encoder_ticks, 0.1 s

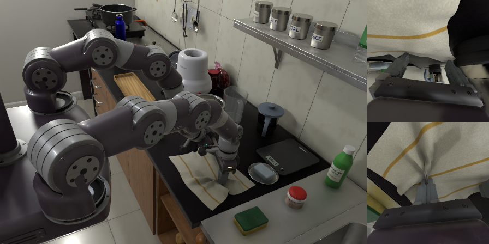R joints -18 90 2 43 0 45 36, 571 -21 13, 1 0 -100, 30 95 0, 4. L joints -8 72 25 67 12 -32 -20, 638 137 39, 74 1 -67, 17 97 19, 93. Torso joints 880. Base. Camera 56 -612 789, 40 72 -57, 89 -45 6
1839,3070,2073,2533,2044,2556,2456,4,1962,2863,2334,2808,2182,1689,1823,93,880,0,0,2048

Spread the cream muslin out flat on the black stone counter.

1847,3059,2084,2549,2038,2546,2453,6,1963,2863,2333,2807,2178,1691,1825,94,880,0,0,2048
